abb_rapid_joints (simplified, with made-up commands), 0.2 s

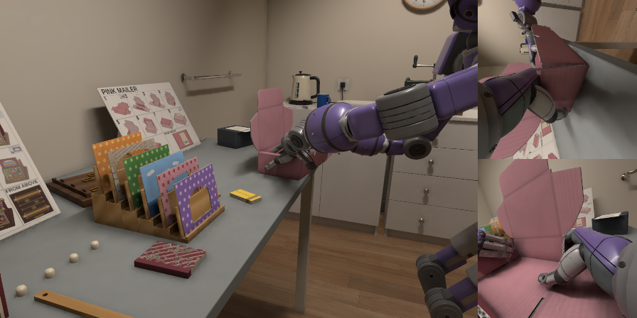R joints 45 18 -8 87 72 -37 -4, 613 -111 817, 28 77 -57, 93 -7 36, 69, tips 31 8 124, 20 93 125, 4 91 125, -13 87 122. L joints 101 43 -93 86 107 -15 -100, 642 77 835, 78 -15 -61, 19 98 1, 22, tips 21 -27 123, 20 -66 124, 4 -63 124, -12 -64 122. Torso joints 379. Base. Camera 400 1109 1146, 31 -91 -27, -95 -32 0
T_ROB_R: MoveAbsJ [44.7,18.3,-7.9,87.0,72.3,-37.2,-4.1], v10, fine, tool0;
T_ROB_R: g_MoveTo 68.8;
T_ROB_R: Set_thumb [30.6,8.1,123.9];
T_ROB_R: Set_index [20.0,93.1,125.1];
T_ROB_R: Set_middle [4.0,90.7,125.3];
T_ROB_R: Set_ring [-12.6,86.7,121.8];
T_ROB_L: MoveAbsJ [100.6,42.6,-92.8,86.0,107.2,-15.2,-99.8], v10, fine, tool0;
T_ROB_L: g_MoveTo 22.4;
T_ROB_L: Set_thumb [20.6,-27.2,123.4];
T_ROB_L: Set_index [20.2,-65.9,124.0];
T_ROB_L: Set_middle [4.3,-63.4,123.8];
T_ROB_L: Set_ring [-12.4,-63.5,121.5];
Set_torso [379.4];
Set_base [0.0,0.0,0.0];

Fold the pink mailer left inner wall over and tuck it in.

T_ROB_R: MoveAbsJ [44.7,18.1,-8.3,85.8,72.8,-36.7,-6.7], v30, fine, tool0;
T_ROB_R: g_MoveTo 74.5;
T_ROB_R: Set_thumb [15.3,2.5,124.1];
T_ROB_R: Set_index [20.5,92.5,125.2];
T_ROB_R: Set_middle [4.1,90.6,125.3];
T_ROB_R: Set_ring [-12.6,86.5,121.8];
T_ROB_L: MoveAbsJ [98.0,41.3,-88.1,82.6,110.6,-18.9,-106.0], v100, fine, tool0;
T_ROB_L: g_MoveTo 21.2;
T_ROB_L: Set_thumb [20.4,-27.5,123.5];
T_ROB_L: Set_index [20.2,-63.5,123.9];
T_ROB_L: Set_middle [4.3,-63.2,123.8];
T_ROB_L: Set_ring [-12.4,-63.6,121.5];
Set_base [0.0,0.1,0.0];
